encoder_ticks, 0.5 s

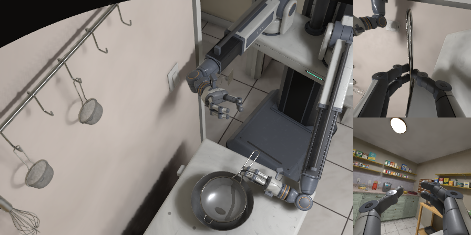R joints -1 92 114 113 -71 -21, 655 58 481, 29 88 38, 89 -40 24, 35, tips 0 -27 145, 12 25 146, -12 25 146. L joints 20 63 240 95 -100 -107, 659 136 110, 22 -96 16, -12 -19 -98, 0, tips 0 6 145, 12 -10 146, -12 -9 146. Torso joints 712. Camera 1260 458 1603, -36 -40 -85, -65 76 -8
2032,3094,114,3333,1239,1808,35,0,-27,145,12,25,146,-12,25,146,2275,2766,240,3129,907,829,0,0,6,145,12,-10,146,-12,-9,146,712

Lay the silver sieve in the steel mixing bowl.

2031,3094,114,3333,1239,1808,36,0,-27,146,12,26,147,-12,26,146,2276,2763,242,3128,905,826,7,0,11,145,12,-15,147,-12,-14,146,712
